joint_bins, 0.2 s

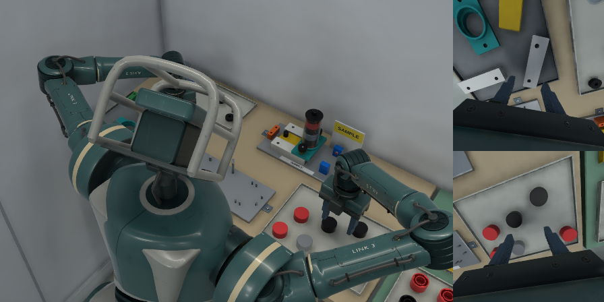R joints 115 40 -122 112 -77 69 -118, 418 -172 80, -1 0 -100, 3 -100 0, 62. L joints 106 76 -113 109 -89 83 -84, 401 387 69, 0 1 -100, 90 -44 -1, 54. Torso joints 373. Base. Camera -383 -516 1192, 51 46 -72, 68 -74 1

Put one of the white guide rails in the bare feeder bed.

128 128 128 128 128 128 128 145 125 127 127 125 128 124 127 125 128 128 128 128
